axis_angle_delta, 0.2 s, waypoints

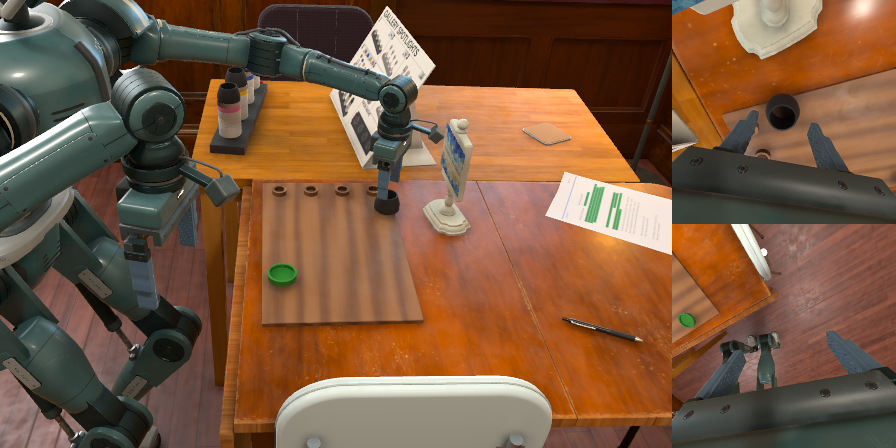R 400 -331 319, 1 0 -100, 0 -100 0, 110. L 599 316 75, 1 0 -100, -21 -98 -1, 67. Base. Camera 693 -911 838, -13 80 -58, 98 20 5

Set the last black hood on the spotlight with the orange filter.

right position: 0.0 0.0 0.0
left position: 0.0 0.1 -1.5
base: 0.0 0.0 0.0
